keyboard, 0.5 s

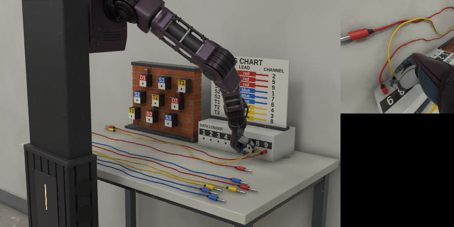R 291 520 1733, 76 61 20, -61 60 51, 12, tips 13 22 104, 13 56 105, 5 36 62, -8 33 55, -18 33 50. Base. Camera 561, 0 22 98, 100 0 0

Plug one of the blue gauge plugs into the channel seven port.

> a36 r22 s22 i1 e3
